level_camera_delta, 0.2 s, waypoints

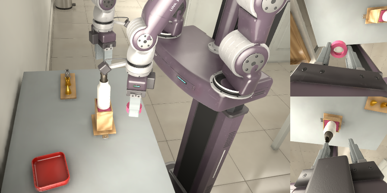R -99 509 849, 0 100 1, -54 -1 84, 54. L 21 498 591, 0 100 1, 3 -1 100, 42. Base. Camera 798, 6 61 79, 99 -10 0

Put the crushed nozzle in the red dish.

R509505478499491500500 L513501472499491499490 B500500500
